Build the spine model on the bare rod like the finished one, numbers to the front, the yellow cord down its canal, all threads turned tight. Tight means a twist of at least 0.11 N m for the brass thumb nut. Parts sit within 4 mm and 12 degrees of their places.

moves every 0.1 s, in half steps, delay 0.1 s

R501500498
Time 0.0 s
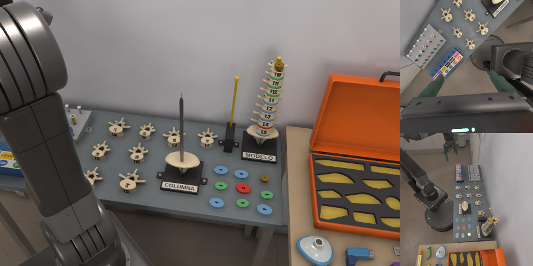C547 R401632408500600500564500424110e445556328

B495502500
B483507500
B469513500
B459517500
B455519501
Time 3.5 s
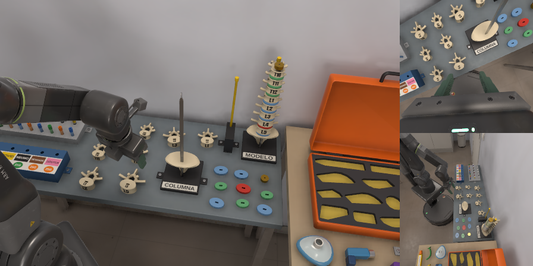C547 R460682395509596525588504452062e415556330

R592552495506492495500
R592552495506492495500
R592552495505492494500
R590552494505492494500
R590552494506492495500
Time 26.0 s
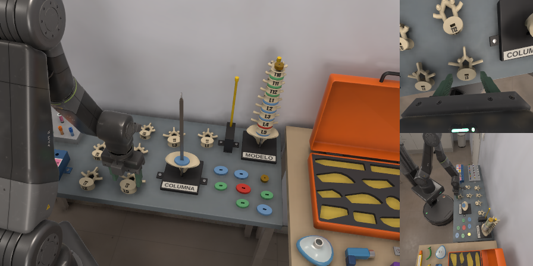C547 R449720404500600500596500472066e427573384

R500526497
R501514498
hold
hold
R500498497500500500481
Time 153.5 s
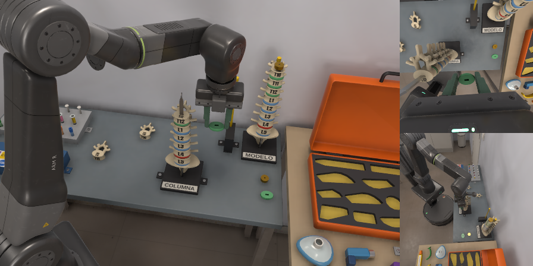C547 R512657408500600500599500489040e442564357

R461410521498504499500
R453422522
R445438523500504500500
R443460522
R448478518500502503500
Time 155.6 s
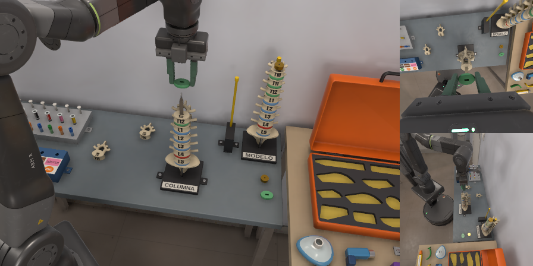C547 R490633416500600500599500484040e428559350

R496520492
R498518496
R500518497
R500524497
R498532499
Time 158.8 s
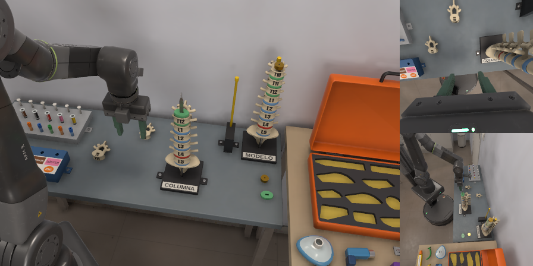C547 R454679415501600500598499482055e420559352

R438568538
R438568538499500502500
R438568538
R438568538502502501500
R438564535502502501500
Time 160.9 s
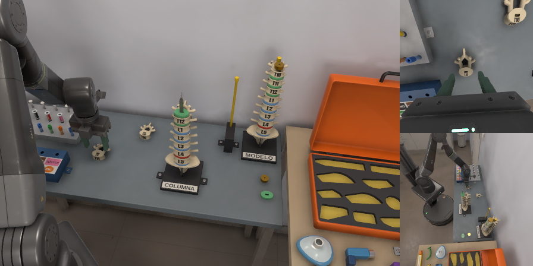C547 R420715435501600500598499480055e408577390

R501498498
R501502498
R500520497500502500500
R498540499
R498544499
R500538497
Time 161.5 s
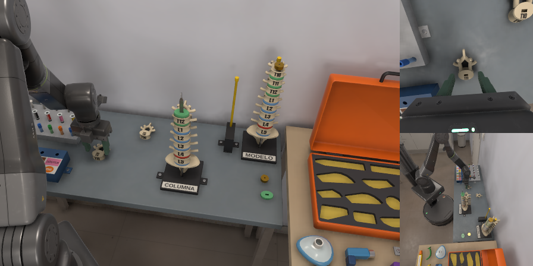C547 R420721436501600500598499479055e407580394

R500524497
R501512498
R501504498
hold
R500500497500500500482
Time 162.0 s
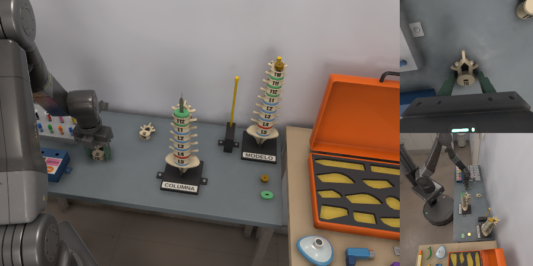C547 R420726435501600500598499479055e407584399

hold
hold
hold
hold
hold
hold
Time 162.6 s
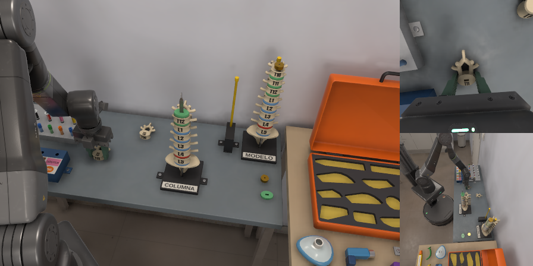C547 R420727435501600500598499479041e407584399

R500498500502500501496
hold
R501498498
hold
R500494497
R500478497
R504456498
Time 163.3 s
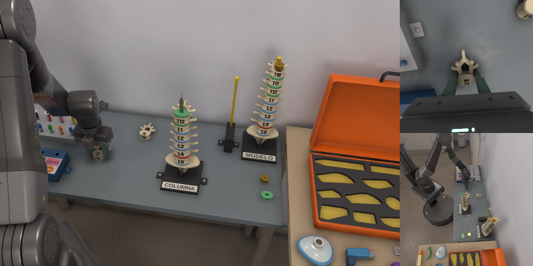C547 R420726435500600500598500479041e407583399

R520436493
R539420489
R554414486
R559412485
R563412483498498499500
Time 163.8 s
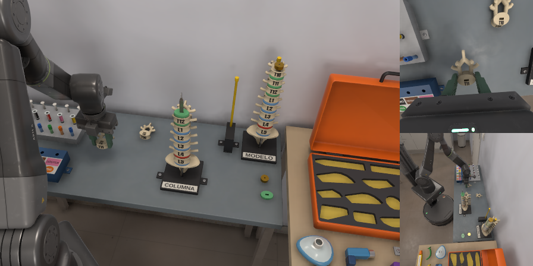C547 R428708434500600501598500479041e412572384

R565412484
R565412484
R565412484
R564412486
R564412486501498498500
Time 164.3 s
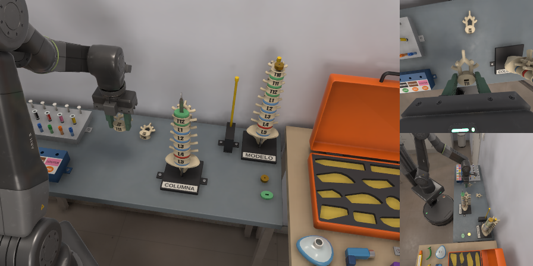C547 R445684430500600500598500480041e419563366

R564410486
R563410488498498499500
R563412490
R562412492500498500500
R563412488500496500500
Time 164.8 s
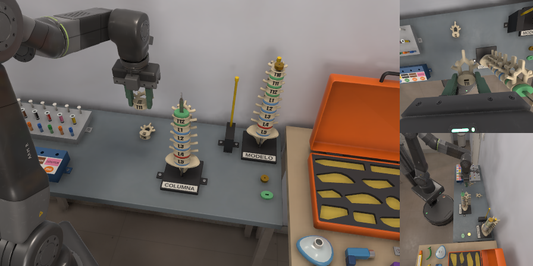C547 R463659427500600500598500482041e422560354

R566416483
R568424474500498500500
R567434468
R558448467
R549464469
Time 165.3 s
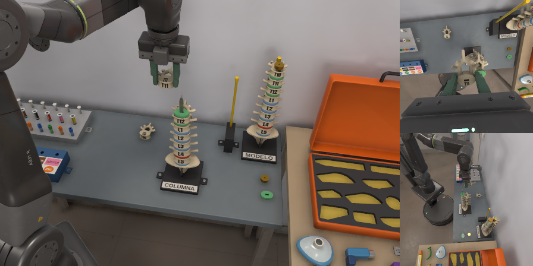C547 R482637422500600500599500484041e426559350

R535476474498498499500
R522486481
R510492490
hold
hold
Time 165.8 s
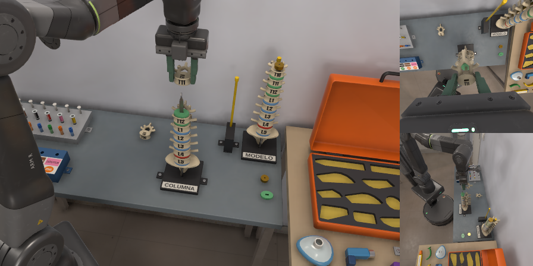C547 R491631416500600500599500485041e428559350

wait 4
R498500499
hold
hold
R498498499
hold
R497500498
R496510492502502501500
R495518486503504500500
R495520486
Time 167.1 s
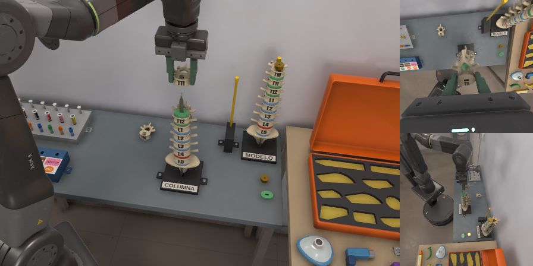C547 R490632416500600500599500484041e428559349

R496520489
R499518494
R500516497
R498520499
R498526499
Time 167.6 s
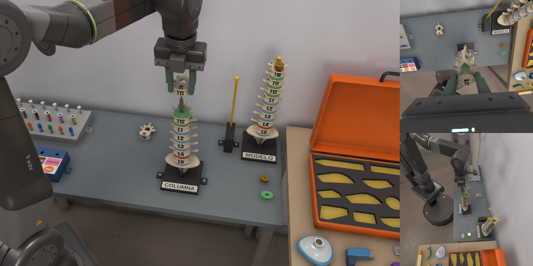C547 R490638414500600501599500483041e427559348

R498538499
R498548499
R500548500
R498542499
R500528497
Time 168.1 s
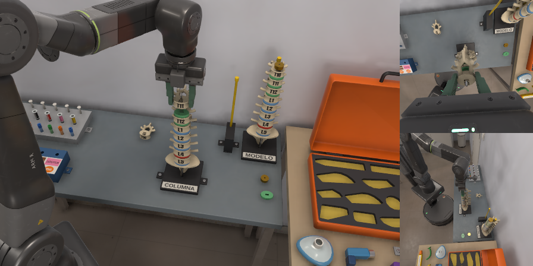C547 R490649414500600501599500483041e429560351

R500516497500502500512
R498506499
hold
hold
hold
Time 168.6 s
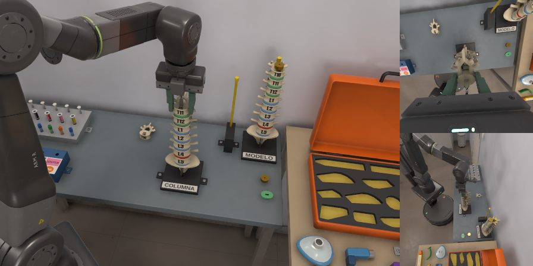C547 R490653414500600501598500482048e429560352

hold
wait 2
R494494478
R493488457
R497488445
R510496445
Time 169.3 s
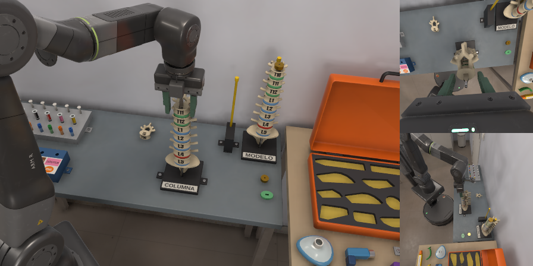C547 R489652410500600501598500482053e428559348

R543518455500498500500
R573542470
R587558481
R587564489500500500500
R582568492501498498500
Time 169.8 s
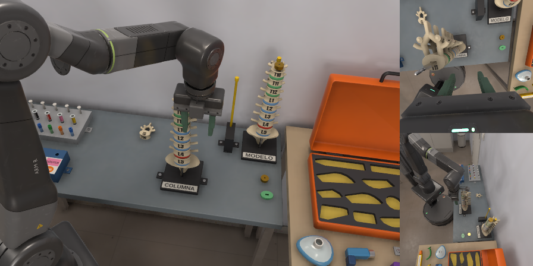C547 R503660399500600501599500483053e435561350

R578572494
R572576498498498499500
R570580501
R569580502
R567580501500498497500
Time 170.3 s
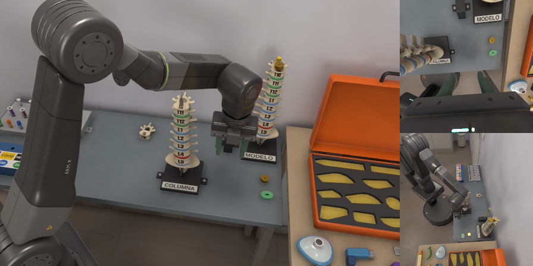C547 R524680399499600500599501485053e456571362

R568580500
R568578500500498500500
R568576500500498500500
R566572500
R554560499500498497500
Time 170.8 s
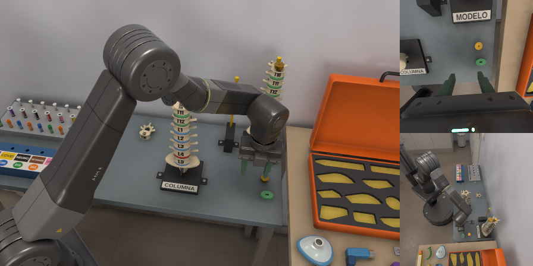C547 R544703399499600500599501486053e476588371

R544548499
R533534500
R521524499500500500500
R508510499
hold
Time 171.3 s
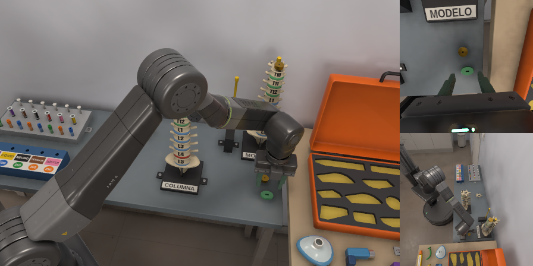C547 R556716399500600500599500487053e487600374

R499498502
hold
hold
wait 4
R497496500
hold
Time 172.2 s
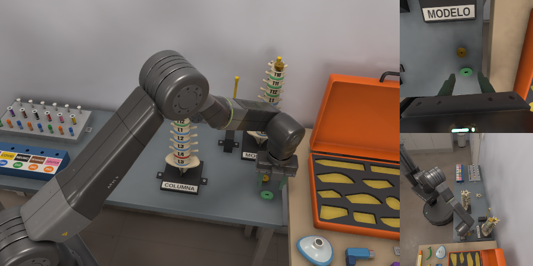C547 R556716399500600500599500487053e487601374

hold
hold
R497522498
R497542498500498500500
R497546498
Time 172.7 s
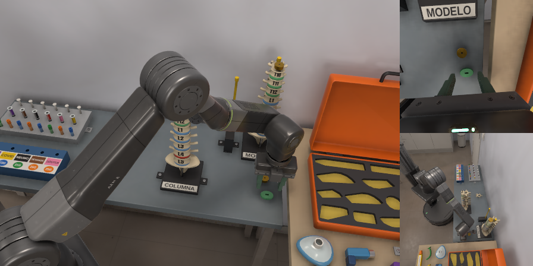C547 R556719399500600500599500488053e487602375

R497538500
R497524500
R500512500
R498504499
hold
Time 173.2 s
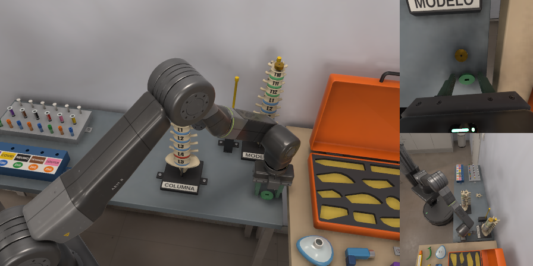C547 R556727399500600500599500488053e490607377

hold
R500498500500500500483
hold
hold
hold
hold
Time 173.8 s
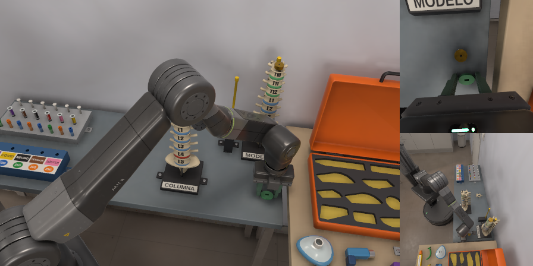C547 R556727399500600500599500488040e490607377

hold
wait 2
R497478500
R494454501
R481432505
R466418514
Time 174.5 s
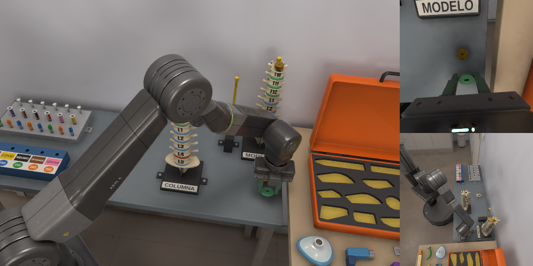C547 R555721400500600500599500488040e489604376

R454410520
R449408521500502500500
R446408521
R443410522
R443410522
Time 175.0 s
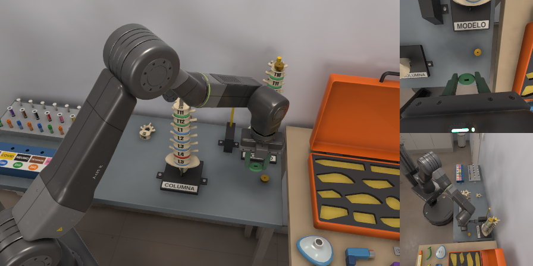C547 R542696405500600500599499487040e474587373

R443410522
R445408523500502500500
R445408523
R444408520
R444410520
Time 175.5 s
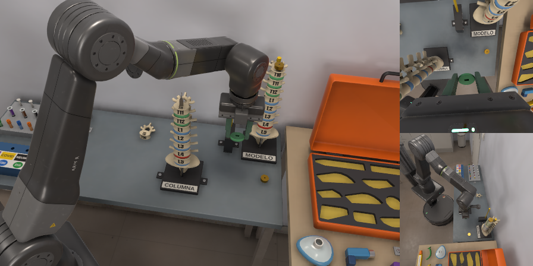C547 R526671411501600500599499487040e457574367

R445410519
R445408519
R442410516500502500500
R438414515
R431424510500502503500
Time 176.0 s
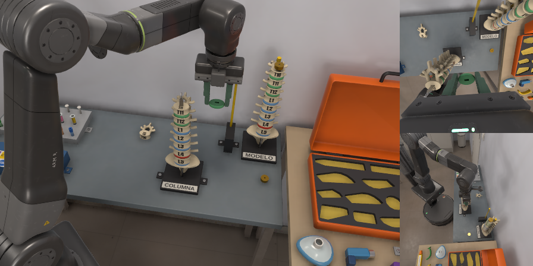C547 R511646416501600500599499486040e442565360

R427436507
R432452503
R440468499
R457482497
R471490495
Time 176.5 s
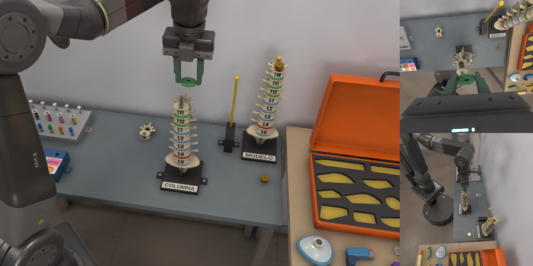C547 R493632418500600500599500485040e430560352

R485496496
R496500499500502500500
hold
hold
R500498497
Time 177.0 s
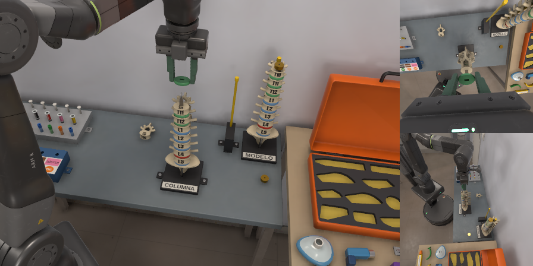C547 R490632418500600500599500484040e428560350

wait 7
R497510490
R497522485
R497524488
R497520490500498500500
R499518494
